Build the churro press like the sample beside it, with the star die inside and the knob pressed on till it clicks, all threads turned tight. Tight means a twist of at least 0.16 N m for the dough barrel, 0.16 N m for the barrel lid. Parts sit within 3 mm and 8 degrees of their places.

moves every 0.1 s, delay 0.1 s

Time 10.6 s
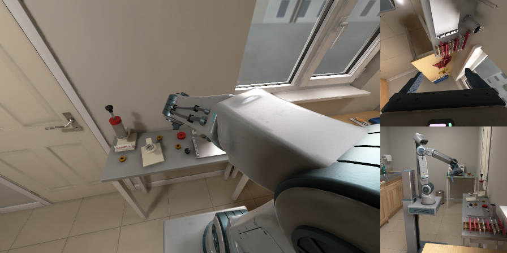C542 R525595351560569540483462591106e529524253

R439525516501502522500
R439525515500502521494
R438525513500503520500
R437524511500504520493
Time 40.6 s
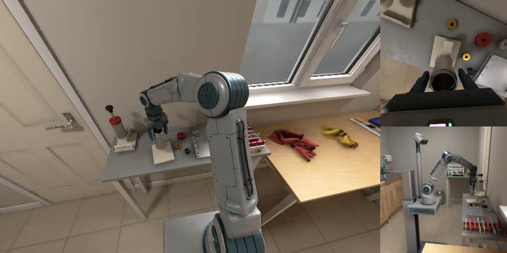C542 R459632374500600500575501566073e519540319

R500500500500441500500e514507512
R500500500500441500500
R501500500500441500500
R500500500500441500500
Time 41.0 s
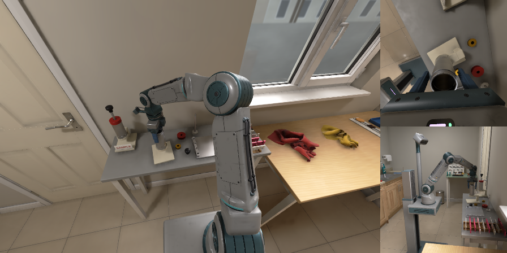C542 R458631374500600500501500600073e524542324

R500500500500441500500
R500500500500441501500e516512516
R501500499500441500500
R501500500500441500500
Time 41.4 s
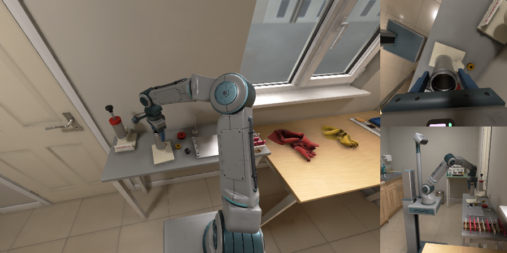C542 R459631374499600500420499560073e531547331

R500500500500441500500
R499500500499441500500
R500500500499441500500
R500500500500442500500e512519517
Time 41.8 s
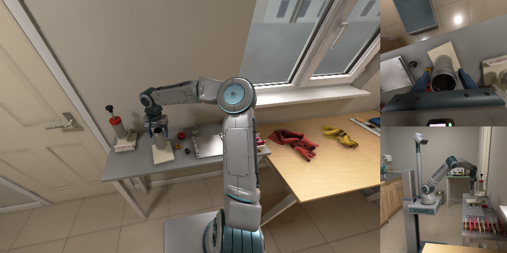C542 R458631374500600500402500482073e536553337

R500500500500449500500
R500500500500459500460
R500500500500476500460
R500499500500490500460
